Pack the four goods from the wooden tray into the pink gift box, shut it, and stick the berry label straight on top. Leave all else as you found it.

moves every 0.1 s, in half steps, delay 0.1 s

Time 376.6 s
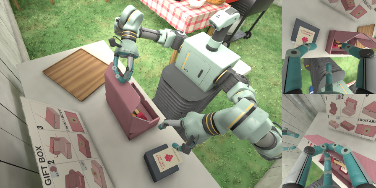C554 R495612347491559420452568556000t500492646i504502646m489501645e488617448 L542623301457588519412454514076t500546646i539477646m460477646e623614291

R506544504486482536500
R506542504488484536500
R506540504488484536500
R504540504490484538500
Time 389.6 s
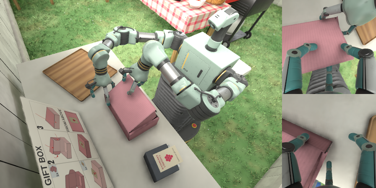C554 R469674368507595470460530586116t500434647i557533647m443533647e485632451 L503647369466594501425472560074t500544646i538478646m459477647e572613322

L518536510482500528500m506501500
L516538508482500530500m506501500
L516536506484500526500
L516520502492502506500m506500500
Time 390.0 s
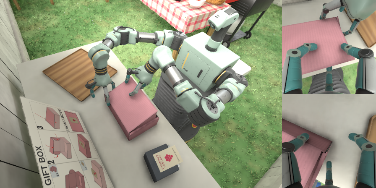C554 R469674368507595470460530587116t500434647i557533647m443533647e485632451 L506654370451587491430467563072t500544646i538478646m460478646e573617319

L514506496502502482500
L516496492508500468500
L520496492510498464500m505499500
L528502498508494468500
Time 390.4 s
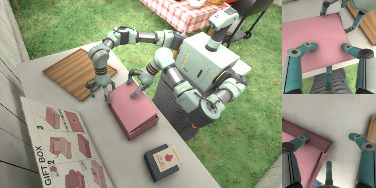C554 R469674368507595470460530586116t500434647i557533647m443533647e485632451 L508657370455589490429471564072t500545646i539480646m463478646e573617319

L532510504504490474500i499497500m499500500
L532522506498490482500m496500500
L530528504i497497500
Rt500499500 L524530502496502496500i497497501
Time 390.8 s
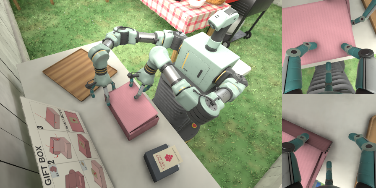C554 R469674368507595470460530586116t500434647i557533647m443533647e485632451 L513659370472595491422482560072t500545646i540479646m465478646e572615321

L518528500498508498500i497497501
Rt500499500 L514526500496512498500i497497501
Rt500499500 L512524498498512498500i497498500
L510516500498508498500
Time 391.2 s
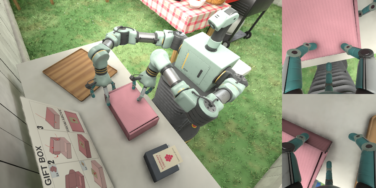C554 R469674368507595470460530586116t500433647i557533647m443533647e485632451 L516664371473596490424486563073t500544646i539477647m462478646e572617320

Li497499500
Li497499500
hold
Rt500501500
